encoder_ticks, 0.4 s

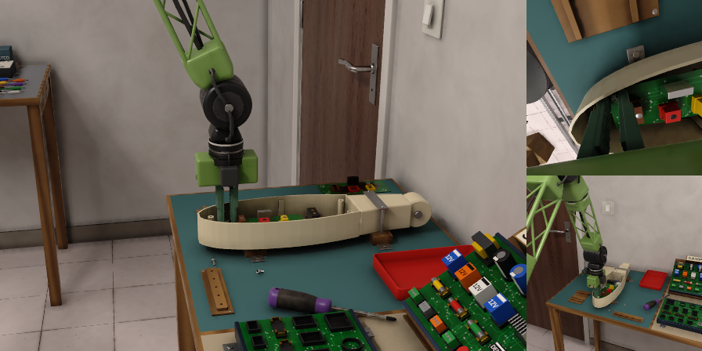R joints 1 39 118 0 24 88, 754 -16 839, 0 0 -100, 100 1 0, 12. Torso joints 593. Base. Camera 583 -1248 1414, 18 92 -36, 98 -19 0
2063,2488,3388,2049,2317,3052,12,593,0,0,2048

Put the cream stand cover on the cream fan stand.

2062,2445,3371,2049,2375,3047,12,594,0,0,2048
